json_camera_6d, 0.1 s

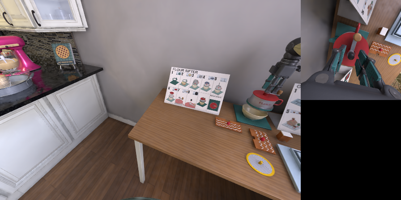R 727 -72 675, 0 82 58, -42 53 -74, 38. Base. Camera 1397, 0 -81 -58
{"arm": {"position": [0.727, -0.072, 0.675], "rotation": [0.910, 0.239, -0.340, -0.415, 0.527, -0.741], "gripper": 0.038}, "base": [0.000, 0.000, 0.000]}

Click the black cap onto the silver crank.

{"arm": {"position": [0.728, -0.072, 0.674], "rotation": [0.910, 0.243, -0.337, -0.416, 0.529, -0.740], "gripper": 0.042}, "base": [0.000, 0.000, 0.000]}
